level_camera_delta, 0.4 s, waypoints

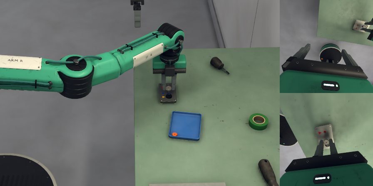R 88 1044 1258, 1 100 0, 100 -1 1, 21. L -20 884 1470, 0 100 0, 2 0 -100, 110. Camera 1935, -1 65 76, 100 1 0

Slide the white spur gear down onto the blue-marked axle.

R500509499500500500479 L500500500500500500500
